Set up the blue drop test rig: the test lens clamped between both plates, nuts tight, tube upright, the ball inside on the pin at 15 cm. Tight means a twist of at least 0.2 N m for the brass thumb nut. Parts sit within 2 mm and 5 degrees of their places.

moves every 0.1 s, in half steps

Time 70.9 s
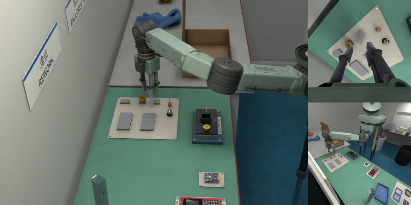C536 R486744611501600500572499431038e548690546

R459506539499472503500
R476504524499482503500
R487504510501490502500
hold
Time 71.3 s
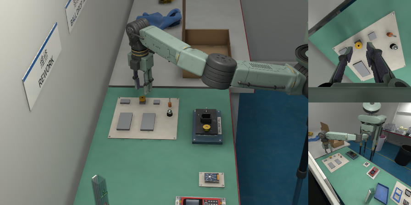C536 R480745617501600500582499443038e544691555

hold
R500500500
hold
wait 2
R498514501
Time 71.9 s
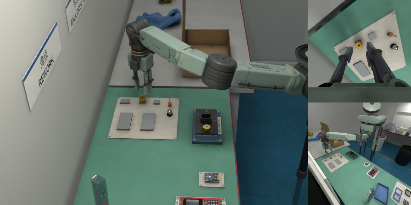C536 R480745617500600500582500443038e544691554

R494528501
R494544501500502500500
R498546501
R500540500
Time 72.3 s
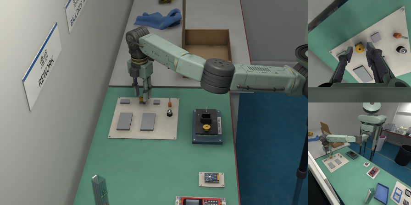C536 R479754617500600500582500442038e543695554

R500524500
R500510500
hold
hold
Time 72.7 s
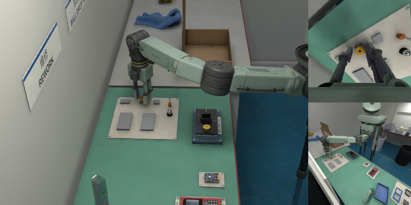C536 R479756617500600500582500442038e543696554

R500500500500500500482
hold
hold
hold
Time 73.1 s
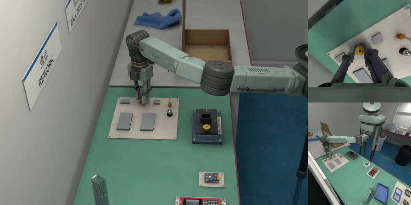C536 R479756617500600500582500442024e543696554

hold
hold
R500500500500500500495
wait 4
R500486500
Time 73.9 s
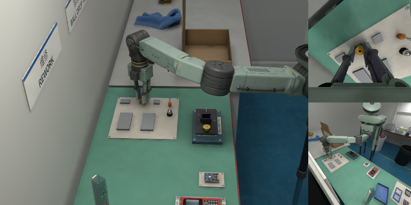C536 R479756617500600500582500442024e543696554

R500468500500498500500
R505442497500492500500
R513428494500480500500
R529438487500452500500
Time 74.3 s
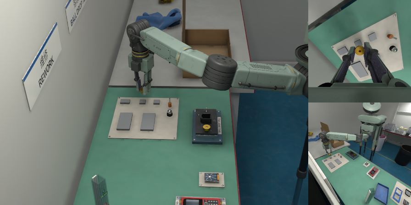C536 R481744617500600500588500452024e544691554

R544462480500424500500
R554484473500406500500e528478450
R558496473500400500500e524494447
R558500473501400497500e523506445
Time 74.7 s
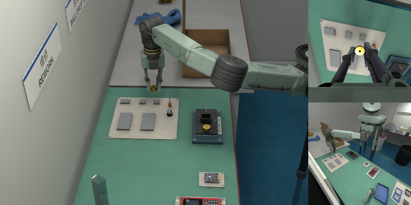C536 R491740612499600500600501509024e550686544

R560500472501398497500e528496450
R558500473501400497500e528502450
R560500472500398500500e529498453
R560502472499396498500e527510453
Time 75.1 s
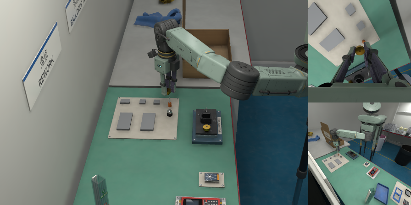C536 R505740605499600500558501582024e557685532

R558500473501398497500e529502458
R556500474502398499500e532502459
R558500473500398500500e534500460
R560502472499398498500e537494461
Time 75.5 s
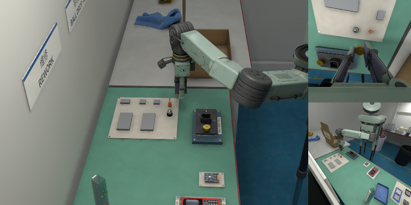C536 R518741599499600500486500599024e564686523

R558500473501400497500e535500462
R558500473501398497500e538502463
R558500473501398497500e536508464
R553500476500404500500e539494471
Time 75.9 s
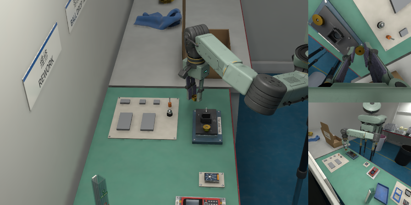C536 R531741594499600500422499562024e572686515

R549502477500414500500e538494473
R542506481499428498500e526510475
R533514485501442497500e521510479
R518520492501464497500e513504490
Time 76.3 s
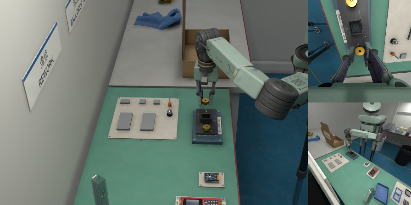C536 R539743590500600500402500518024e579687509

R509520496500484500500
R502514499
hold
hold
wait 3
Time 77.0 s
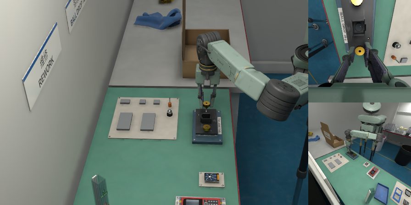C536 R539745589499600500401499514024e580687508

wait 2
R500502500
R500504500499500498500
R500506500
R500508500
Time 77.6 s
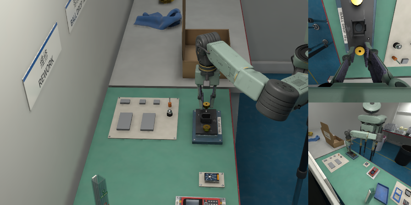C536 R539746589500600500401500514024e579687509

R500510500
R500510500
R500510500
R500510500
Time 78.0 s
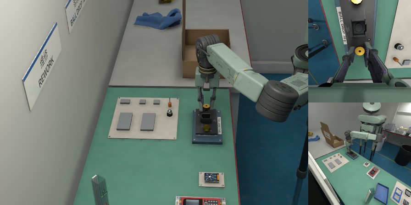C536 R539748589500600500401500514024e579688508

R500510500
R500506500
hold
hold
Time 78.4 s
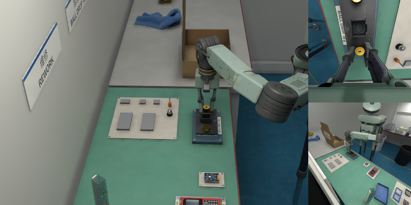C536 R539750589500600500401500514024e579689508

R499500498500550500500
R499500498500600500500
R500500500500620500500e483550492
R500500500501620502500
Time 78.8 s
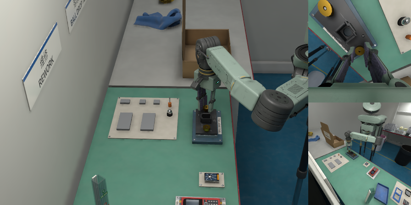C536 R539750589500600500433500574024e577695507

R500500500500620500500
R500500500500620500500
R500500500500620500500e497512499
R500500500500622500500
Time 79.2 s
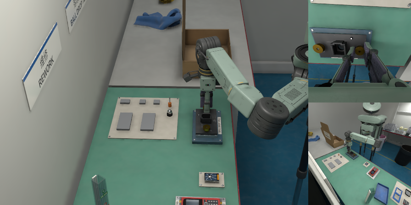C536 R539750589500600500516500599024e574702507

R500500500500622500500e504494498
R500500500500620500500
R502500499500618500500e504494498
R502500499500620500500e504496498
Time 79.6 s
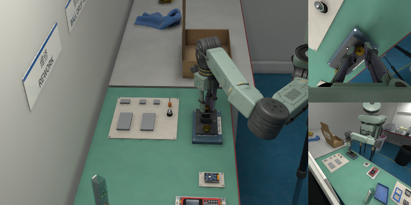C536 R539750589500600500587500549024e574702507

R502500499500622500500e502500499
R502500499499622498500e500498500
R502500499500622500500
R502500499500622500500e500502500
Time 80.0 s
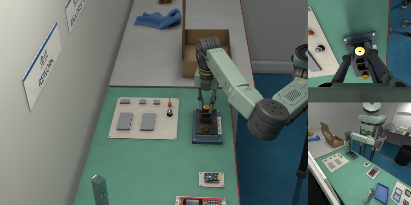C536 R539750589500600501593500462024e574703507

R502500499497620499500e498498501
R502500499498622501500e501492502
R502500499500620500500e501496502
R502500499499618498500e496504502
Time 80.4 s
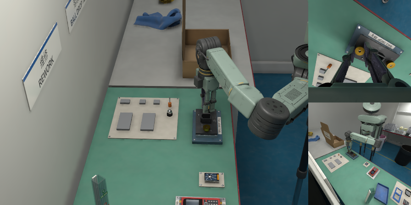C536 R539750590500600500528500404024e575702507

R502500499498622501500e500500500
R501500497500622500500
R501500497497620499500e490524502
R501500497497610499510
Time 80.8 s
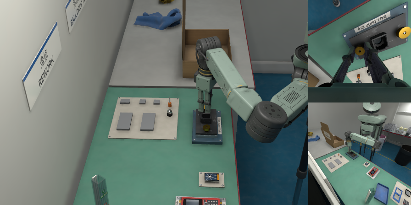C536 R539750590500600500443500418024e573705507

R501500497500570500507
R500500500500528500500
hold
R500500500500492500500
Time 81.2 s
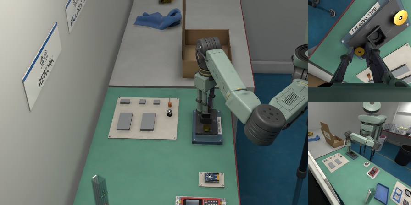C536 R539750589500600500426500432031e573708507

R500500500500450500500
R500500500500404500500
R500500500500382500500
R500500500500380500500
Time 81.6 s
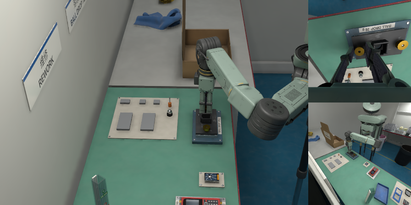C536 R539750589500600500487500401031e574703507

R500500500500380500500
R500500500500378500500
R500500500500378500500
R500498500500382500500e518450505
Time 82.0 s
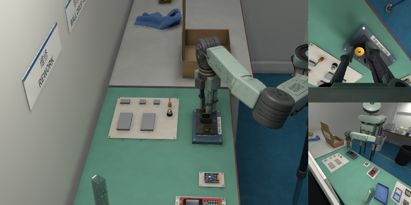C536 R540750589500600499570499428031e577693508

R500500500501380502500
R500500500501380502500e509482500
R500500500502382499500e499508498
R500500500502382499500e499506498
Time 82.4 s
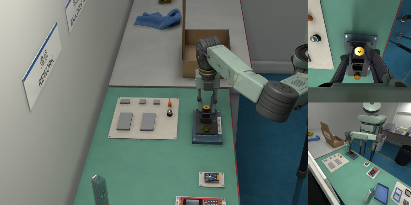C536 R539750589500600500600500499031e579688508

R500500500500380500500e500500500
R500500500500380500500e502498499
R500500500500380500500e502498499
R500500500500378500500e502498499
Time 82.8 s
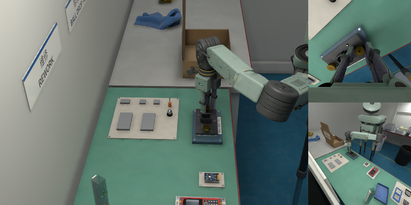C536 R539750589500600500554500584031e579688508

R500500500500380500500e497508499
R500500500500380500500e500500500
R500500500500380500500e500500500
R500500500500378500500e501494502
